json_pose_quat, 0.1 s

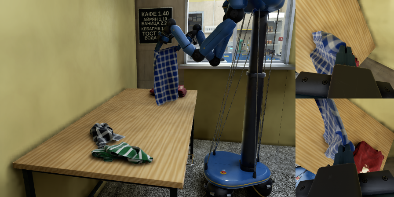R 494 -93 1270, 68 20 -71, 59 -72 35, 2. L 644 82 1272, 53 -12 -84, 59 -65 47, 3. Base. Camera 247 1998 1359, 24 -94 -25, -97 -24 -2
{"right": {"position": [0.494, -0.093, 1.270], "rotation": [0.045, 0.848, 0.369, 0.379], "gripper": 0.002}, "left": {"position": [0.644, 0.082, 1.272], "rotation": [0.169, 0.880, 0.381, 0.227], "gripper": 0.003}, "base": [0.000, 0.000, 0.000]}

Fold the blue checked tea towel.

{"right": {"position": [0.494, -0.091, 1.270], "gripper": 0.000}, "left": {"position": [0.645, 0.084, 1.272], "rotation": [0.169, 0.880, 0.382, 0.227], "gripper": 0.000}, "base": [0.002, -0.015, 0.005]}
